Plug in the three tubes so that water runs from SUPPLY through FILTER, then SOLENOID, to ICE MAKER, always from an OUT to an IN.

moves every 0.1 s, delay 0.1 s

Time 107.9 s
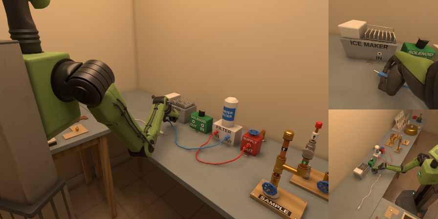C523 R509631507478591535591506540003t518534606i519558607m507545563r490543556e479608411

R516500485496516507500
R516500485497517507500
R517500486497517506500
R517501486497517506500
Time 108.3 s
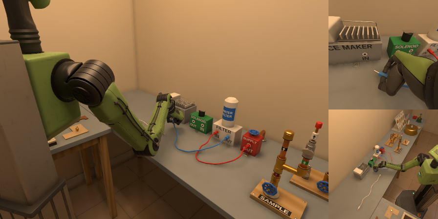C523 R516631501477590537597518517003t518534606i519558607m507545563r490543556e483606410

R518500486497517505500
R518500485497518505500t502507497
R518500485497518505500
R518500485497517504500
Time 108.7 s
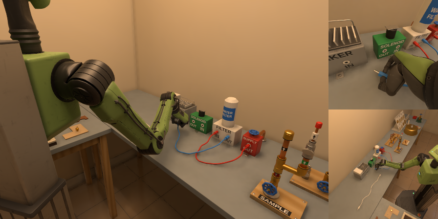C523 R522631496479590538597525494003t518534606i519558607m507545563r490543556e487605410

R518499486497517503500
R518499486497518503500
R519498486498518503500
R519499486498518502500
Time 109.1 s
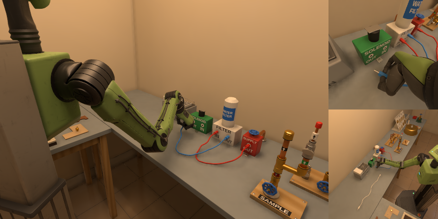C523 R530631490484590540590530469003t519534606i519558607m507545563r490543556e491602411

R520498486498518502500
R521498487497518502500
R523499489498518502500
R524499492498517501500
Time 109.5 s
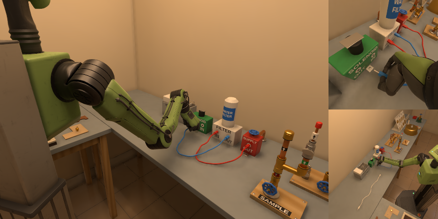C523 R540630484493591540576531443003t519534606i519558607m507545563r490543556e496597413

R521501497498512501500
R516501502499507501500
R509501502
hold
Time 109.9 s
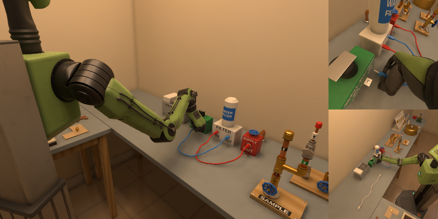C523 R548631483497592540565532431003t519534606i519558607m507545563r490543556e499593417

R500500500
R499500500500500500500
hold
R499498502
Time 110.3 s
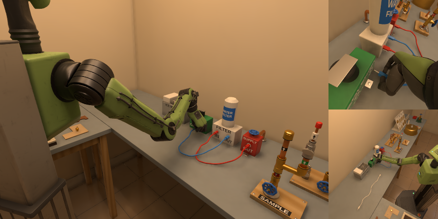C523 R548631483497592540565532431003t519534606i519558607m507545563r490543556e499593417

R499496503501499500500
R500496503
R501498503
hold
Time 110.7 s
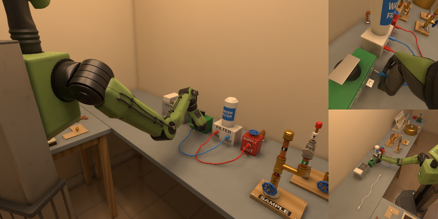C523 R548630484497591540566532432003t519534606i519558607m507545563r490543556e499593417

hold
hold
R501500501
R502500502
R503500503
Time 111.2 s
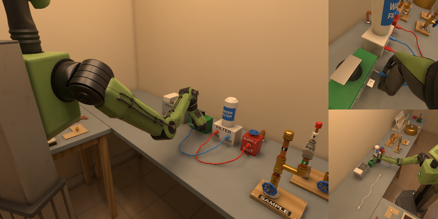C523 R548630485497591541566533432003t519534606i519558607m507545563r490543556e499592418

R503500503501500500500
Rt501508496i501493497
Rt501510495i501491496
Rt501511494i501490495
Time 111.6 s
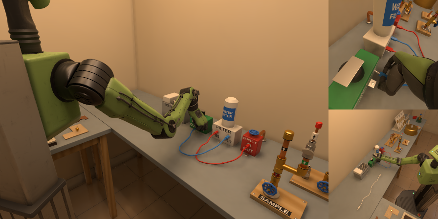C523 R549630485497591541566533432003t519534606i519558608m507545563r490543556e499592419

Rt501513493i502488494
Rt502515492i503486492
R499500498t502515491
R498501497499500500500i503486491
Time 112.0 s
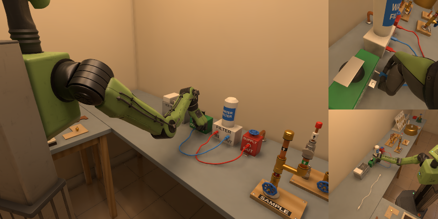C523 R549630485497591541566533432002t519534606i518558608m507545563r490543556e499592418

Rt501514493i503487493
Rt501509495i502492495
Rt500507497i501494497
Rt500507496
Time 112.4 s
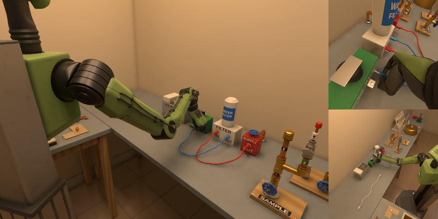C523 R549630485497591541566533432002t519534606i518558608m507545563r490543556e499592418

hold
hold
hold
hold
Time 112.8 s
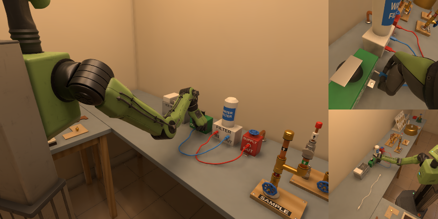C523 R549630485497591541566533432002t519534606i518558608m507545563r490543556e499592418

hold
R501499500
R502499500
R502500501
R502500502
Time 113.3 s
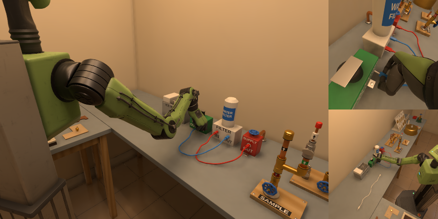C523 R549630485497591541566533432002t519534606i518558608m507545563r490543556e499592418

R502500503
hold
hold
R500500500
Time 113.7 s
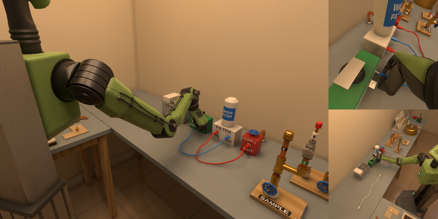C523 R550630485496591541566533432002t519534606i518558608m507545563r490543556e499591419

hold
Rt500508496i502491495
R501500501t501514493i503487492m500500501r500500501
R502500501501500499500t501516491i503484490
R503499502t501517490
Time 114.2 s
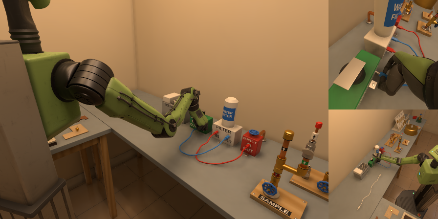C523 R550630486497591541566533432002t519534606i518558608m507545563r490543556e499591419

R503499503t502519489i504482488r500500499
R503498504t502522486i504479484m500500499
R503498505501500500500t503525483i505476481
R504498505t504527480i506474478
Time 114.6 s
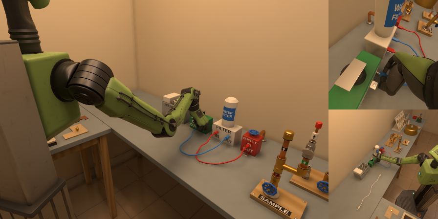C523 R551630486497591542566533432002t518535606i518558609m507545563r490543556e500591419

R505498506t505530477i508472475
R505499506t505532474i508470472
R503499504500500501500
R504499504
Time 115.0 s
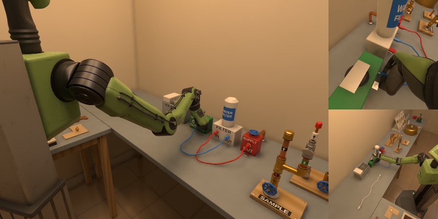C523 R552630487496591542565534432001t518537606i518560609m507545563r490543556e500589421

R505499505i509468470
hold
R505500504t506528476
hold
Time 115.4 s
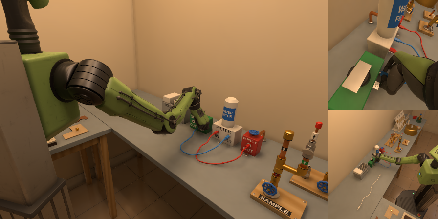C523 R552630488496591542565534432000t517539605i518561609m507545563r490543556e500589422

hold
hold
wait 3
R502500500t504520486i506475483
R499501497500500499500t501505497i501493497
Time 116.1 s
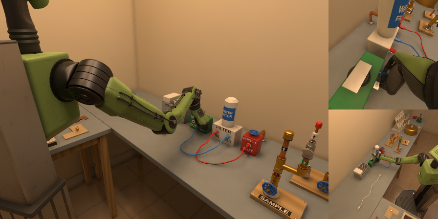C523 R552630488496591542565534432000t517538606i518561609m507545563r490543556e500589421

R495503494503503497500t500499500i500501500
R491504493506506495500t500498500i500503500
R489504492t499497499i499505500
R491503493501502499500t499494500i499506500m500500501r500500501
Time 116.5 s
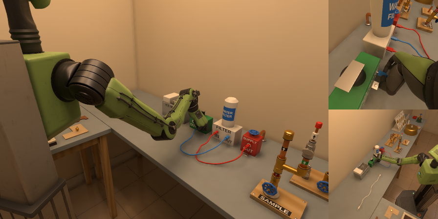C523 R550630485503588547563535431004t517535606i518564609m507545563r490543556e499594416

Rt499493501i499504499m500499505r500499505
R499501500500500500500t500495501i500500499m500498507
Rm500498508r500499505
R499499500m500500506r500499505
